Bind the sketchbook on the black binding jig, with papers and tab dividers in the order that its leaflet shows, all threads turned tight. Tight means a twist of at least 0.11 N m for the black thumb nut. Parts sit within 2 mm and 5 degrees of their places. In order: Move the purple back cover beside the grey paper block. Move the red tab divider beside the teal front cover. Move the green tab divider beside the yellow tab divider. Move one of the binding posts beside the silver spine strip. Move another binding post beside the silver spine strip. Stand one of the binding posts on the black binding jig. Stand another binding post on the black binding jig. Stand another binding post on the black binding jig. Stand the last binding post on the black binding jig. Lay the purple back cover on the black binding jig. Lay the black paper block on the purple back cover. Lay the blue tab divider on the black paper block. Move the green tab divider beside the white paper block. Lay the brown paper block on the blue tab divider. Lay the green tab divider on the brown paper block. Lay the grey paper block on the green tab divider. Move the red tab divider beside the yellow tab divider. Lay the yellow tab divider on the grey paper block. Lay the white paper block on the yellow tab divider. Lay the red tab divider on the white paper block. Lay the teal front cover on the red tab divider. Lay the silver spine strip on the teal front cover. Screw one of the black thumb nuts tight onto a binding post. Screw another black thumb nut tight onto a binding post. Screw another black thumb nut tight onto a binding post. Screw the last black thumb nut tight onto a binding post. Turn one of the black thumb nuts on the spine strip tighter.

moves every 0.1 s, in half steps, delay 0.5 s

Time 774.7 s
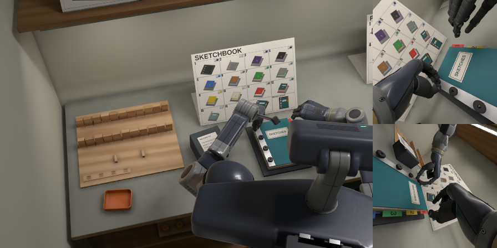C550 R595829523470583547415454525009t515530624i515564626m506544574r490540566l479539560e634801419 L556838524500600500460500408012t516466624i523438625m507440625r490457556l478458551e496803441

L498500500500482500500
L498500498500482500500
L498500498500484500500
L498500498500484500500
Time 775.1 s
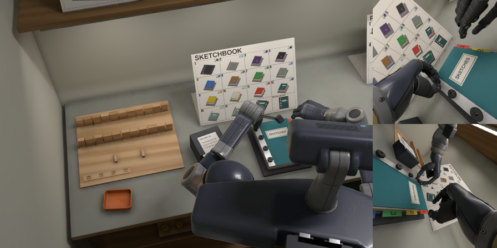C550 R595829523470583547415454525009t515530624i515564626m506544574r490540566l479539560e634801419 L556838524500600500472500404013t516466624i524438625m507439626r490457556l478458551e498804440

L500500498500484500500
hold
hold
hold
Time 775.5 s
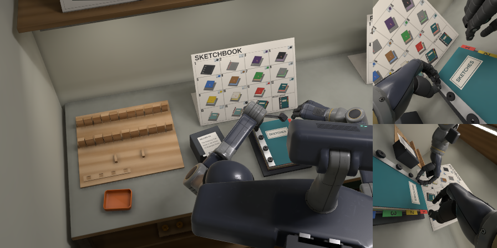C550 R595829523470583547415454525009t515530624i515564626m506544574r490540566l479539560e634801419 L556838524500600500485500401012t516466624i524438625m507440625r490457556l478458551e500804440

hold
hold
L500498498t504486495i498509497m499504498
L500496498t504485495
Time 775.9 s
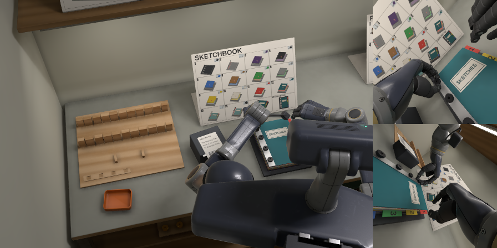C550 R595829523470583547415454525009t515530624i515564626m506544574r490540566l479539560e634801419 L556838524500600500491500400012t516466624i524438625m507440625r490457556l478458551e501804441

L500496498500498500500t504484495i498511497m499506498
Lt505483495i498511496m500506498
L500496498500500500500t505483494i497512496
Lt505484495i497511496
L498498498500504500500t504487496i498509497m500504499
L498496498500522500500t504488496i499508497e483492503
L498496498500542500500t504489497m500503499
L498498500500554500500t503490497i498508498
L500498498500556500500t501491497i498507498m500501499
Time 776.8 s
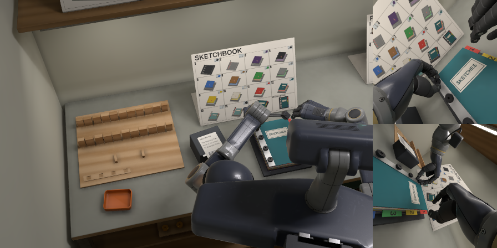C550 R595829523470583547415454525009t515530624i515564626m506544574r490540566l479539560e634801419 L556838524500600500492500400011t516465624i524438625m506440625r490457556l478458551e501804441

L500498498500554498500t499493498i499507498
L500498498502550498500t499494498i499507498m500499500
L500496498502532500500t498493498i499508498
Lm500501500
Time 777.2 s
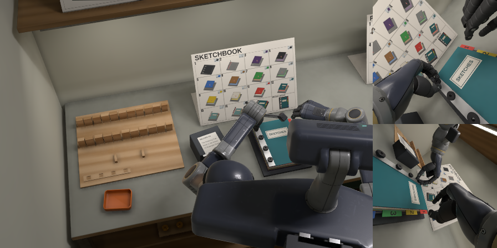C550 R595829523470583547415454525009t515530624i515564626m506544574r490540566l479539560e634801419 L556838524500600499470499405012t518466624i524437625m506441626r490457556l478458551e497803441

R501498496 Lt497492497
Lt497490497i499508497m500503499
Lt498492498i499507498m500502499
L503498496500494500500t500497500i500502500m500501500
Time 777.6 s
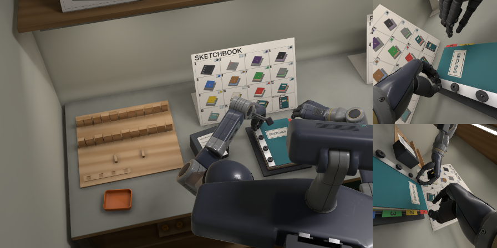C550 R595829523470583547415455525009t515530624i515564626m506544574r490540566l479539560e634801419 L556838524500600500437500423013t519466624i523436625m506440625r490457556l478458551e494800442

L505498497500484500500t500501500i500499500m500499500
L505498497500458500500t500502500i500498500m500497500
L503498496500438500500t500503500i500496500m500496500e519510497
L503498496500454500500t501503500m500496500
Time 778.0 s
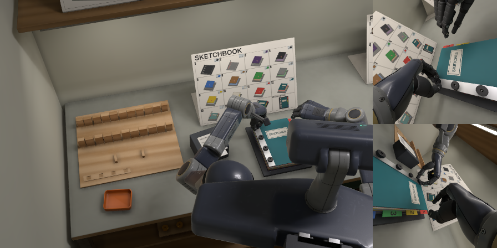C550 R595829523470583547415455525009t515530624i515564626m506544574r490540566l479539560e634801419 L556838524500600500435500424012t518466624i523437625m506441625r490457556l478458551e494800442

Li500499500
Lt499502500i500501500m500498500r500500503l500501504
Lt497501500r500501504l500501503
Lt496495500i501505500m500505500r500502510l501502508
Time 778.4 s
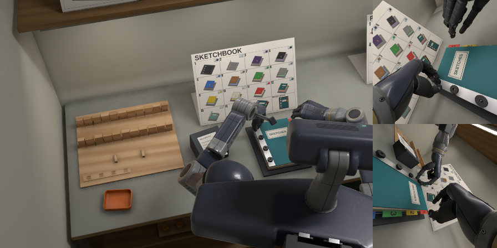C550 R595829523470583547415455525009t515530624i515564626m506544574r490540566l479539560e634801419 L556838524500600500460500409018t518469625i523435626m506438626r490457556l478458551e496802441

L500498498i501506500
Lt499497500i500504500m500503500
Lt500492497i499504498m500503498r500500501l500500501
Lt501485495i499506498m500506497r500500497l500500497
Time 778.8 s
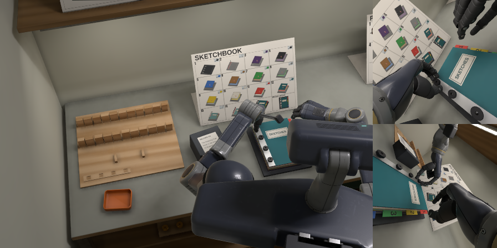C550 R595829523470583547415454525009t515530624i515564626m506544574r490540566l479539560e634801419 L557838524500600500466500406022t518471625i523434626m506435626r490458558l478459553e497803441

Li499506498l501500497
Lt502484495i499508498m500507497r500500497
Lt502483494i498509497m500508496r500500497l501499498
Lm500509496l501500498
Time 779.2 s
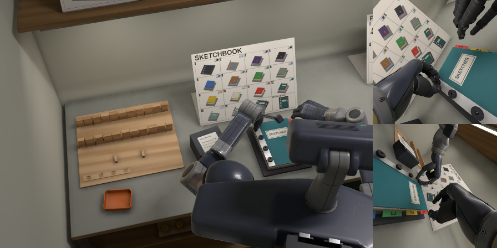C550 R595829523470583547415454525009t515530624i515564626m506544574r490540566l479539560e634801419 L557838524500600500466500406015t515468625i524438626m506439626r490459566l479461559e497802441

L500498498500504500500t501485495m499508497r500500497l500500498
L500498498500522500500i499508497r500499497l500500498
L500496498500540500500l500500498
L498496498500548500500m500506497r500499497l500499498
L500498498500550498500
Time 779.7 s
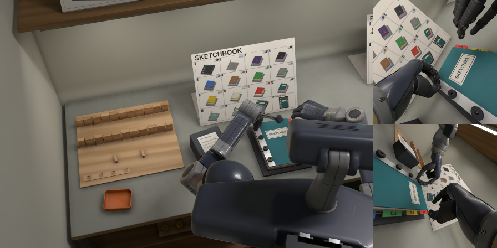C550 R595829523470583547415454525009t515530624i515564626m506544574r490540566l479539560e634801419 L557838524500600500466500406012t516466624i524439625m507439625r490460561l479460555e497803441

L500498498500550498500
L500496498502546500500t498485495m501505499r500499499l500499499
L500496498502530500500
Lt495485494i498510497r500499499l500499499
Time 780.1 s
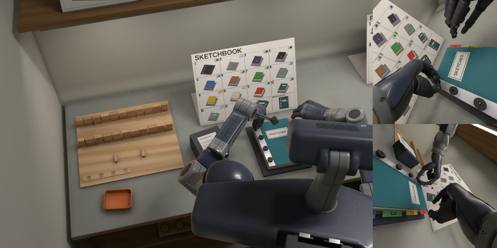C550 R595829523470583547415455525009t515530624i515564626m506544574r490540566l479539560e634801419 L556838524500600499444499417011t517466624i524438625m505441625r490459558l479460553e494801442

Lt494486495i498509497m500504498r500499499
Lt494487495m500503498
Lt494488496i498509498
Lm500502499
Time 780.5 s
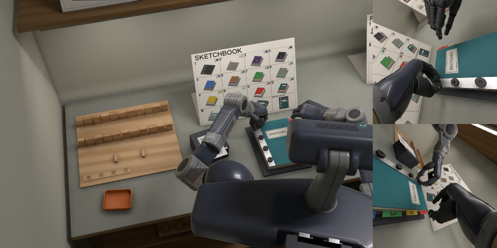C550 R595829523470583547415455525009t515530624i515564626m506544574r490540566l479539560e634801419 L556838524500600500421500439011t519465624i524438625m506442625r490458557l478459551e493797445

Lt499489497
Lt500495499i499504499m500501500
Lt501500500i500500499m501500500
Lt500501500i500498500m500498500
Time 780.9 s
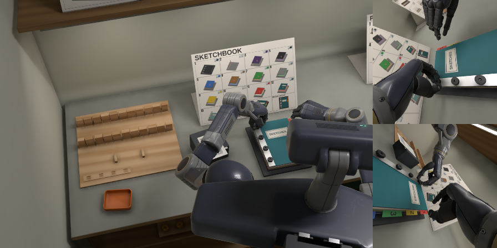C550 R595829523470583547415455525009t515530624i515564626m506544574r490540566l479539560e634801419 L556838524500600500421500439011t515465624i524437625m506442625r490457556l478458551e493797445

Lt500503500i500497500m500497500
Lt500503500i500496500m500496500
Li500498500
Li500500499
Li500501500
Lt500502500i500501500m500498500r500501502l500501501
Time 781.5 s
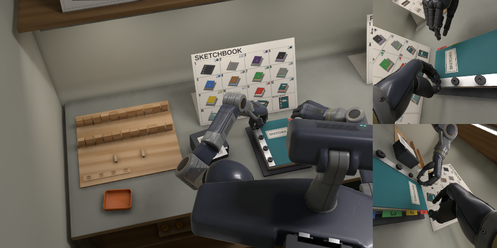C550 R595829523470583547415455525009t515530624i515564626m506544574r490540566l479539560e634801419 L556838524500600500421500439015t515468624i524435626m506440625r490457556l478458551e493797445

Lr500502506l501502505
Lm500498500r500501504l500501504
Lt500501500r500501503l500501503
Lr500502503l501502503
Lm500499500r500502504l501502503
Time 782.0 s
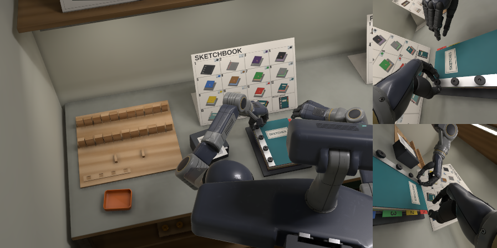C550 R595829523470583547415455525009t515530624i515564626m506544574r490540566l479539560e634801419 L556838524500600500421500439020t515470624i524434626m506437625r490457556l478459551e494797445

hold
Lr500500502
Ll500499501
Lr500499501
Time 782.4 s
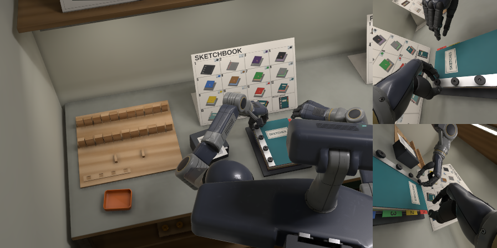C550 R595829523470583547415455525009t515530624i515564626m506544574r490540566l479539560e634801419 L556838524500600500421500439022t515472624i524434626m506435625r490460562l478461556e494797445

Lr500499501l500499501
L500500498500496500500
L502500498500490500500l500500501
L503500496500470500500e499506494
L501498496500442500500
L500496498500426500500
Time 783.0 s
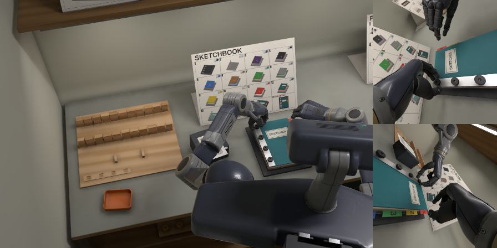C550 R595829523470583547415454525009t515530624i515564626m506544574r490540566l479539560e634801419 L556838524500600500421500439023t515472624i524434626m506434625r490460565l479461559e494797445

L503498496500422500500
L502500498500440500500
L502500498502472502500
L500500498
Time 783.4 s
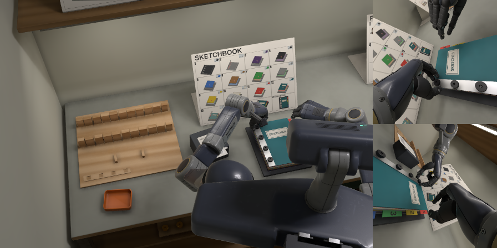C550 R595829523470583547415455525009t515530624i515564626m506544574r490540566l479539560e634801419 L556838524500600500438500422023t515472624i524434626m506434625r490460566l478461560e493800443

hold
hold
hold
Lt500495500i500506500m500504500
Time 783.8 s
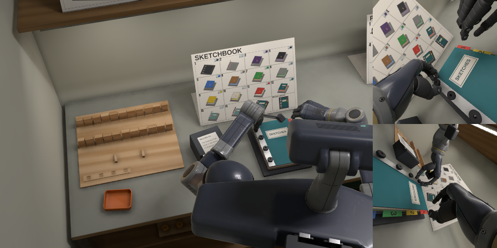C550 R595829523470583547415454525009t515530624i515564626m506544574r490540566l479539560e634801419 L557838524500600500475500403023t515472624i524434626m506434625r490460566l478461560e498803441

hold
Li499506500m500504500
Lt500499499i499502499m501500500
Lt501490497i499506498m500503499r500500499l501500499
Lt502482494i498509497m500507497r500500497l501500497
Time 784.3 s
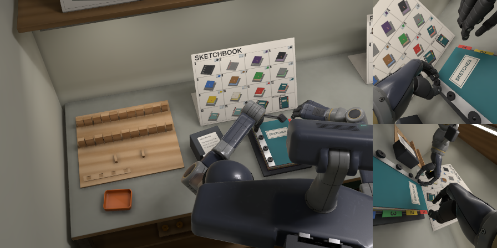C550 R595829523470583547415454525009t515530624i515564626m506544574r490540566l479539560e634801419 L557838524500600500475500403021t515471624i524435626m506435625r490460566l478461560e498803441

Lt502477492i498512496m499510496
Lm499509496r500500497l501500497
Lt502481493r500500497l501500497
Lt501486495i498509497m500506497
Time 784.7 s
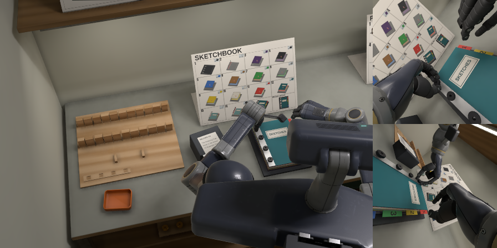C550 R595829523470583547415454525009t515530624i515564626m506544574r490540566l479539560e634801419 L557838524500600500475500403015t515468624i524439626m507438625r490460566l479461560e498803441

Lt501487496i498508497m500505498r500500497l500500498
L500498498500504500500t501488496r500500497l500500498
L500498498500520500500i499507498
L498498498500536500500t501489496m500505498r499499498l500499498
